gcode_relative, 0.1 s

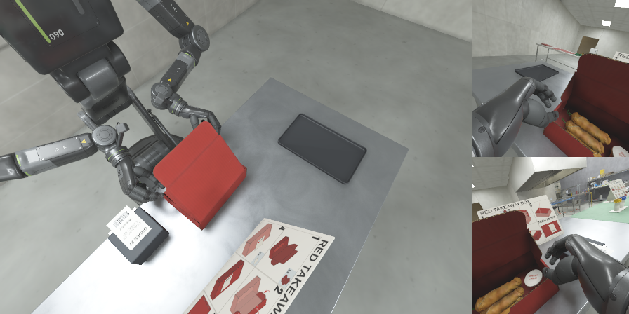R 491 -126 111, 71 41 -57, 62 -75 23, 15, tips 15 32 124, 24 66 126, 6 58 124, -10 42 57, -22 41 52. L 473 111 109, 76 -30 -58, -50 -84 -22, 16, tips 15 -31 125, 24 -66 127, 6 -59 124, -10 -42 57, -22 -41 52. Base. Camera 822 -149 747, -32 36 -87, 74 67 0

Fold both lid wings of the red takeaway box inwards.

T1 G91 G1 X-8.9 Y-5.7 Z9.6 A-1.9 B-0.8 C1.7 S28.1
T1 M100 (index) 0.1 -1.7 0.5
T1 M100 (ring) 0.0 0.0 1.9
T1 M100 (little) -0.1 -0.4 1.3
T2 G91 G1 X-1.4 Y12.7 Z4.3 A0.3 B2.1 C-3.0 S33.2
T2 M100 (middle) 0.0 -1.0 0.1
T2 M100 (ring) 0.0 0.0 1.9
